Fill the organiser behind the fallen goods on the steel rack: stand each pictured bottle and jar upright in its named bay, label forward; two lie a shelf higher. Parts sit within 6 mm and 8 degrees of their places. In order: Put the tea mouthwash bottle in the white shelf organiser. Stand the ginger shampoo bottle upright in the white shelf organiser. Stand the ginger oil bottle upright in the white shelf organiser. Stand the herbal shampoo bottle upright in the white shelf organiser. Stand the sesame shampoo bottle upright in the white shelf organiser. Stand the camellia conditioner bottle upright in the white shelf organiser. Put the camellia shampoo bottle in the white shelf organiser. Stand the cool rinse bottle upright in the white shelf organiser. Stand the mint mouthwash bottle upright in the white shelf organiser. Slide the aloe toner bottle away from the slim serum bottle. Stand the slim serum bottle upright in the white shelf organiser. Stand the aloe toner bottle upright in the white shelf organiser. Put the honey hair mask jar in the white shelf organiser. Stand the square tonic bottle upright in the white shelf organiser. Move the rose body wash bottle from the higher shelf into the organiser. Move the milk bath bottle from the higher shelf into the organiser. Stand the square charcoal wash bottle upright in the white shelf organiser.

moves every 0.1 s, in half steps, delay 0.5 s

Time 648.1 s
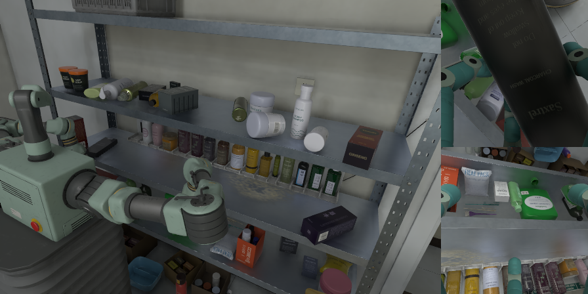C527 R485671456491592537427468561118t500433647i558533647m442534647e500606365 L347683525527596492441510420058t500559646i523485644m480484643e261631521

B533503500
L504498512496500500500 B541503500
Lm504526492 B544503500
L502496505 B542504500
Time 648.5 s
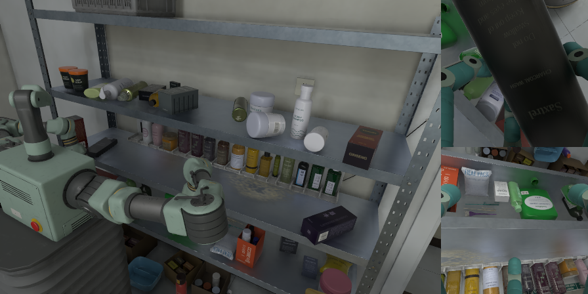C527 R485671456491592537427468561118t500433647i558533647m442534647e500606365 L346683525527596492441510420058t500559646i523485644m480484643e261631521

B534503500
B521502500
hold
hold
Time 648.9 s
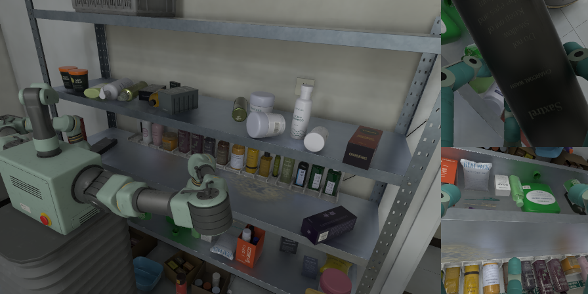C527 R489671466491592538427468561118t500433647i558533647m442534647e504606377 L351682535527596492441510420058t500559646i523485644m480484643e266631533

hold
hold
hold
hold
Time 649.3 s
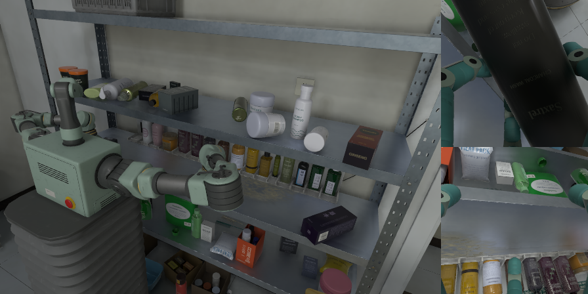C527 R495672483491593537427468561118t500433647i558533647m442534647e509605389 L357683552527596490441508420058t500559646i523485644m480484644e271631546

hold
hold
hold
hold
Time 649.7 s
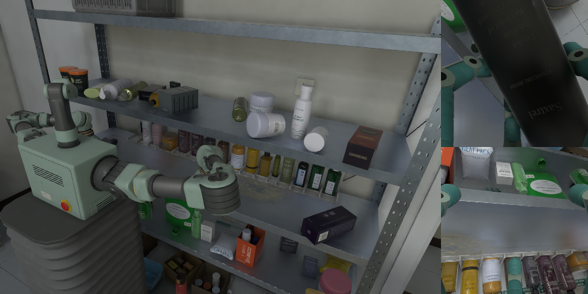C527 R494671480491592538427468561118t500433647i558533647m442534647e510606390 L356682549527596491441510420058t500559646i523485644m480484644e271631546

hold
hold
L502492510504504500500
L503486523512510498500
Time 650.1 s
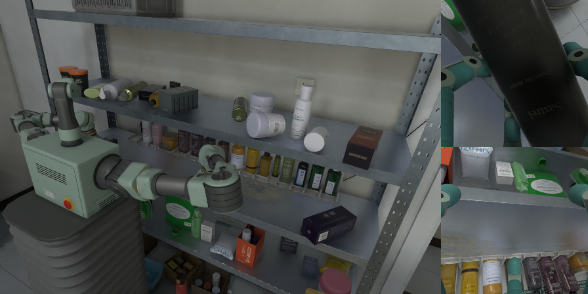C527 R495671482491592537427468561118t500433647i558533647m442534647e510606390 L357683551527596491441509420058t500559646i523485644m480484644e271631547

L508478549528518496500
L511470572543528496500
L513462592554536496500
L515458604560540497500
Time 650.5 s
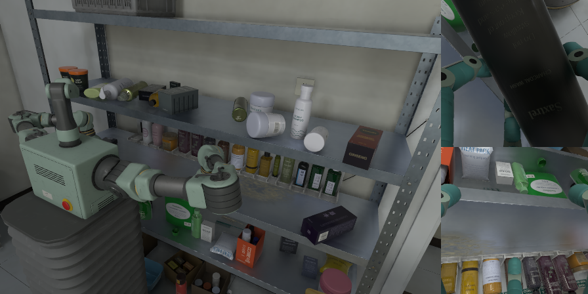C527 R494671481491592537427468561118t500433647i558533647m442534647e510606390 L356682550527596491441509420058t500559646i523485644m480484644e271631547

L513454609564540498500
L512454607567538500500
L510454606568536503500
L509456603568536504500
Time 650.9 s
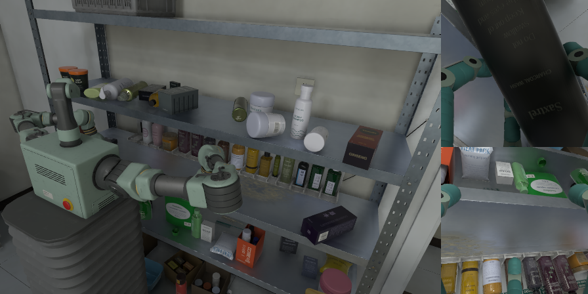C527 R494671481491592537427468561118t500433647i558533647m442534647e509606390 L358680558528596503434522428058t500559646i523485644m480484644e272631547

L506462600566534508500
L504468599563532509500i494524492m502526493
L502476598562528513500
L499482601559526514500
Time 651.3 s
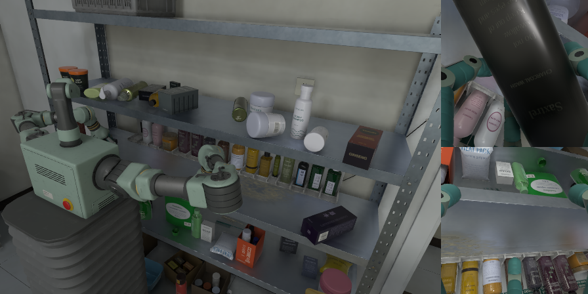C527 R495671481491592537427468561118t500433647i558533647m442534647e509606390 L361674579534589531420545460058t500559646i523485644m481485644e272631548

L498486603554524516500
L498486608551522519500
L501486613546520519500e528514522
L503484618542516520500
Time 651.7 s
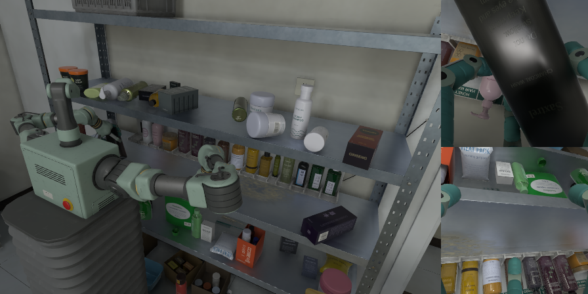C527 R494671481491592537427468561118t500433647i558533647m442534647e509606390 L363667598540572556413550499058t500560646i524486644m481485644e272634547

L509482623537514520500
L516482624533512520500
L521490621527510518500
L525498617524508516500
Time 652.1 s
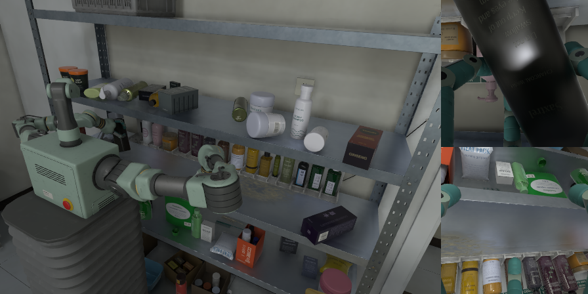C527 R494671481491592537427468561118t500433647i558533647m442534647e509606390 L363665618545554571411537528058t500560646i524486644m481485644e273638547

L528506605518506514500
L529508590513504510500
L529506571508502506500
L526502552505500504500
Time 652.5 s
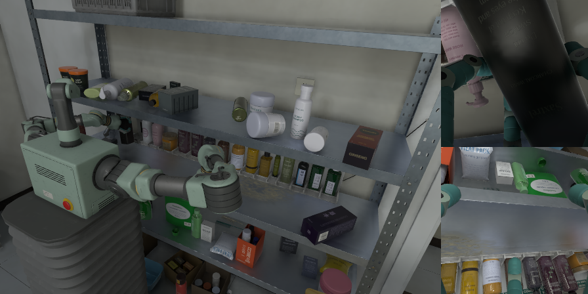C527 R494671481491592537427468561118t500433647i558533647m442534647e509606390 L365664641546543578411518543058t500559646i524486644m481485644e280641553

L517496531i493524491m501526492
L510492517
hold
hold
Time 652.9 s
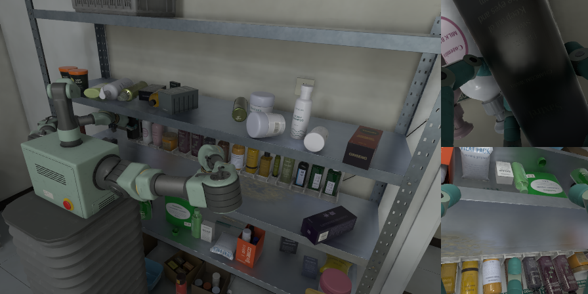C527 R494671481491592537427468561118t500433647i558533647m442534647e509605390 L369666661546538580413505548058t500559646i524486644m481485644e294643561

hold
hold
L502492496502500501500
L502494494504500500500
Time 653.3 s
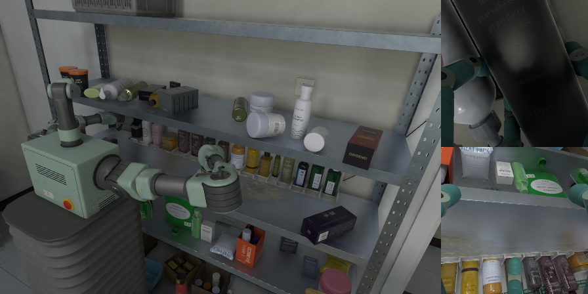C527 R494671481491592537427468561118t500433647i558533647m442534647e509605389 L373668669546537581413503549058t500559646i524486644m481485644e302642565

L503496493507500499500
L502500490506500496500
L499502491505500498500
L499504493
L500504496
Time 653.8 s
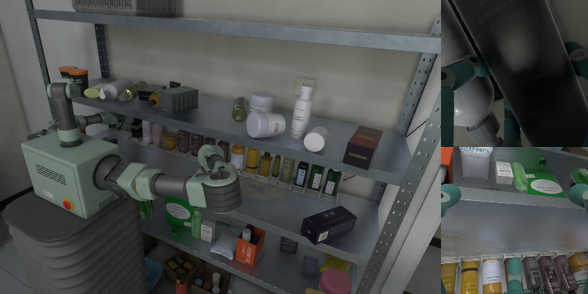C527 R494671481491592537427468561118t500433647i558533647m442534647e509605390 L373668670546537581413503548058t500559646i524486644m481485644e303642565

L500504496
L500504496
L500504496i492524491m500526492
L500504496
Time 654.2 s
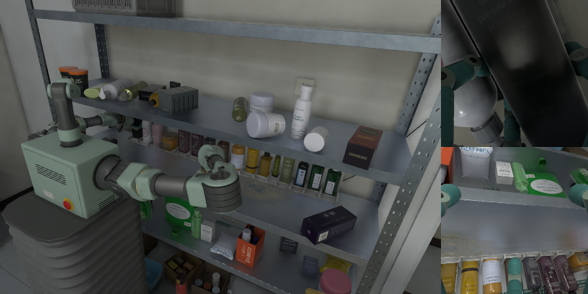C527 R494671481491592537427468561118t500433647i558533647m442534647e509605390 L374669669546534582413503549058t500559646i524486644m481485644e303645565

L500504496
L498504495
L500502496
L500492496
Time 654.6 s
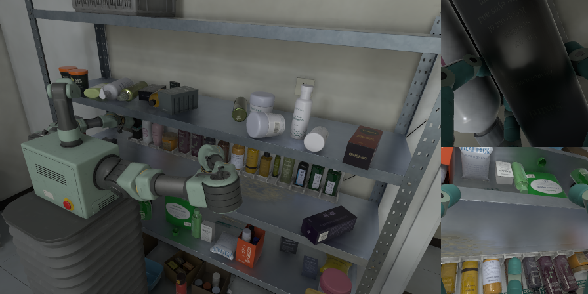C527 R494671481491592537427468561118t500433647i558533647m442534647e509605390 L374671669547534582413503549058t500559646i524486644m481485644e303646565

hold
hold
L498492495
hold
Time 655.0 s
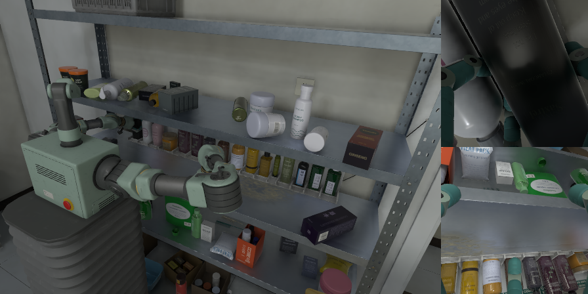C527 R494671481491592537427468561118t500433647i558533647m442534647e509605390 L374672669547533582413503549058t500559646i523486644m481485644e303647564

hold
L498496495501500498500t500472497i493513495m501515496
L497496497t500495500i499503499m500503499
L496496498t500501500i501500500m499500500
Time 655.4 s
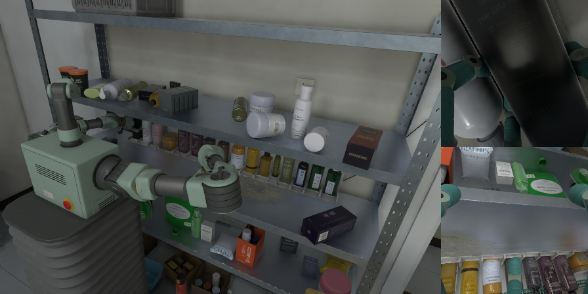C527 R494671481491592537427468561118t500433647i558533647m442534647e509605390 L374672669546534582413503549058t500559646i523486644m481485644e304647565

Lt500502500i503500500m498500500
L496496498t500502500i503500500m496500500
L494498498t500503500i508497501m490497501
L492498499t500510500i527487501m470487501
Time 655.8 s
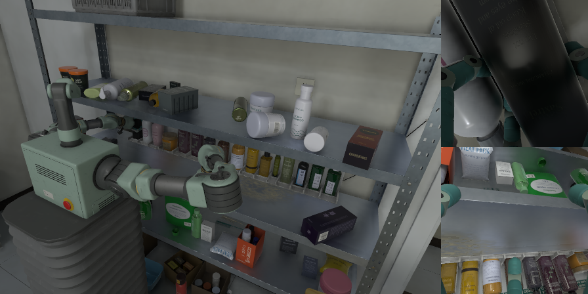C527 R494671481491592537427468561118t500433647i558533647m442534647e509605390 L374672669547533582413503549059t500560646i523485644m481484644e303647564

L492500499t500512501i533483500m462483500
L494500500t500505501i523488500m470487500
Lt500497501i507496500m490496500
L498498499t500492501m501502501
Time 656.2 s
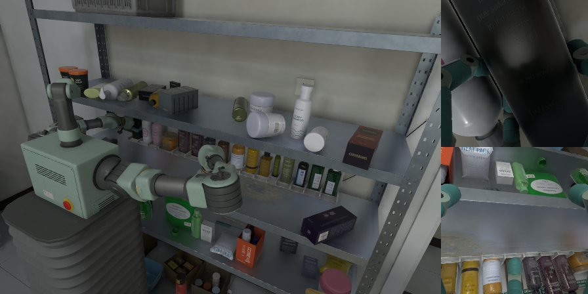C527 R495671481491592537427468561118t500433647i558533647m442534647e509605390 L374672669547533582413503549066t500564645i526483645m479482644e303647564

L498498499t500492500m504503501
Lt500493500
Lt500494500i499501500m502501500
Lt500496500
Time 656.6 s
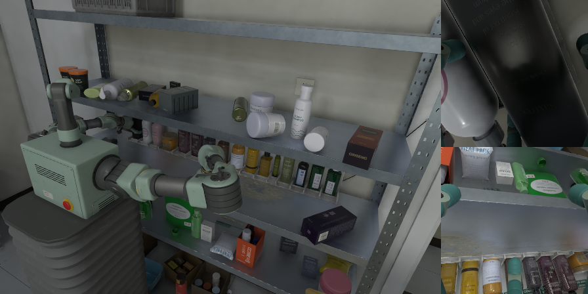C527 R494671481491592537427468561118t500433647i558533647m442534647e509606390 L372672670547533582413503549119t500574646i555469646m443467646e303647564

hold
hold
L497494492
L493492486
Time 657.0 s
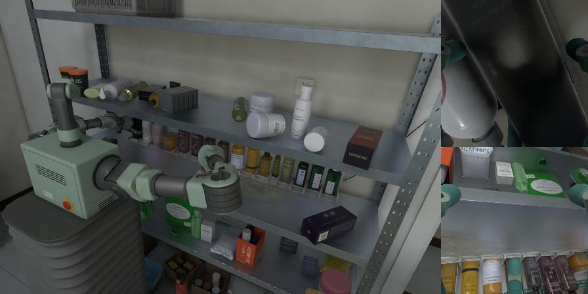C527 R495671481491592537427468561118t500433647i558533647m442534647e509606390 L372672670547533582413503549109t500564647i553469647m446469647e303647565

L487488473
L482486460
L477486445
L473486430503504499500
L470490412504506495500
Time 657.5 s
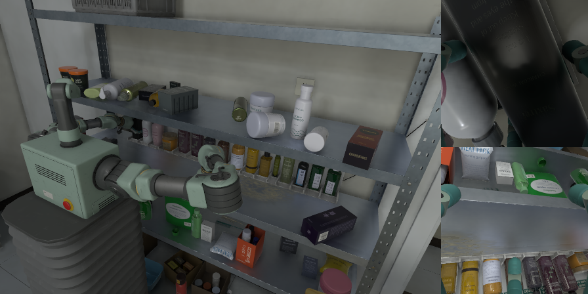C527 R494671481491592537427468561118t500433647i558533647m442534647e509606390 L372672670547533582413503549106t500561647i553470646m447470646e303647564

L467496397507508494500
L469502383508508490500
L471504377511506489500
L473506372512504486500
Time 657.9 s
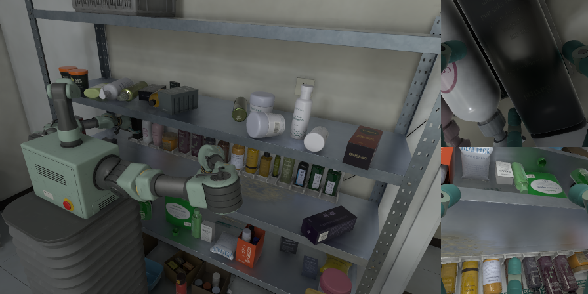C527 R495671481491592537427468561118t500433647i558533647m442534647e509606390 L370670664547533582413503548106t500561647i553470646m447470646e296647561

L476508371514502486500
L476510371516500487500
L476510371516498487500
L473510372516494487500
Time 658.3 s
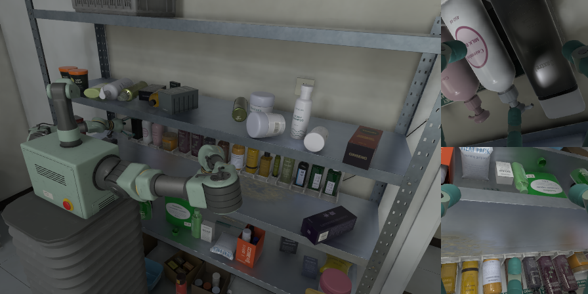C527 R494671481491592537427468561118t500433647i558533647m442534647e509606390 L364670647551529581415504552106t500561647i553470646m447470646e282650552

L471510373516494487500
L470508379516492487500e462502441
L470506390514492488500e469498450
L476504416510494491500
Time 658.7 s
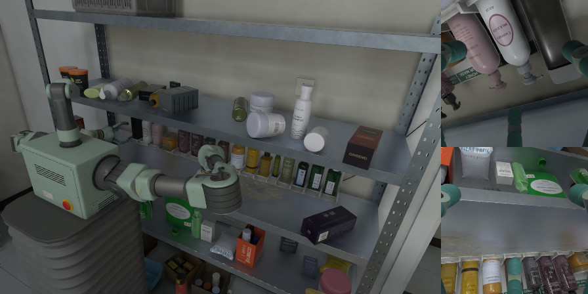C527 R494671481491592537427468561118t500433647i558533647m442534647e509606390 L359671621554516583416506553106t500561647i553470646m447470646e266656535

L484504446507496494500
L492500473
L496500490
hold
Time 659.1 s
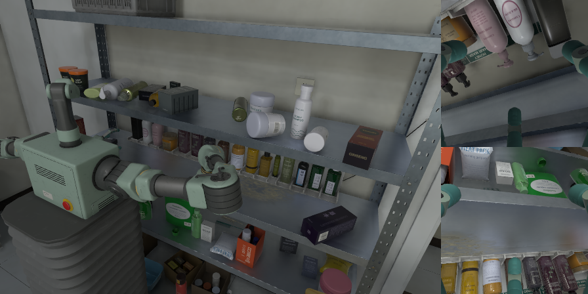C527 R494671481491592537427468561118t500433647i558533647m442534647e510606390 L355672601552506585414508551106t500561647i553470646m447470646e260656526

hold
hold
hold
hold
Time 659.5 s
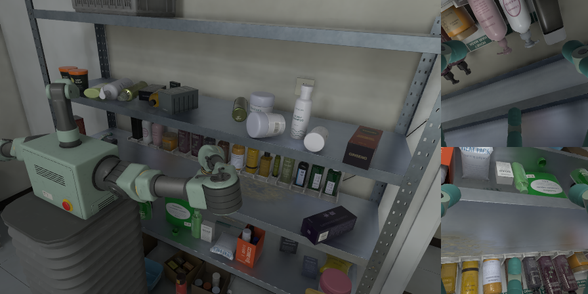C527 R494671481491592537427468561118t500433647i558533647m442534647e510606390 L352673590549499587413509549106t500561647i553470646m447470646e257656520

L498500499
hold
L498500499
hold
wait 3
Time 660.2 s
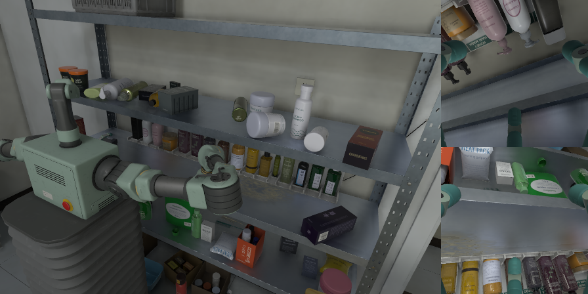C527 R494671481491592537427468561118t500433647i558533647m442534647e510606390 L351673590549499587413509549106t500561647i553470646m447470646e257656520

hold
hold
hold
hold
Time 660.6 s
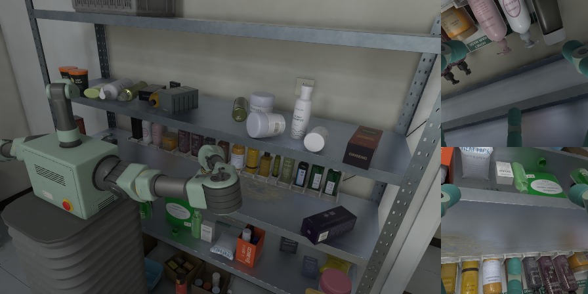C527 R494671481491592537427468561118t500433647i558533647m442534647e510606390 L351673590549499587413509549106t500561647i553470646m447470646e257656520

hold
hold
hold
hold
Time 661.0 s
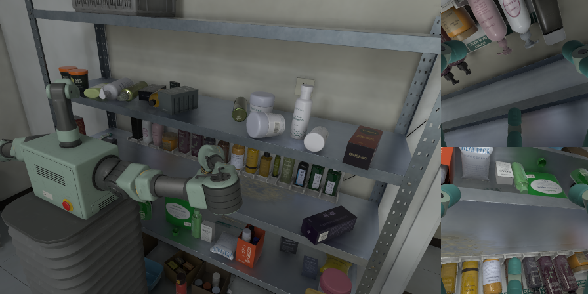C527 R494671481491592537427468561118t500433647i558533647m442534647e510606390 L351673590549499587413509549106t500561647i553470646m447470646e257656520

done
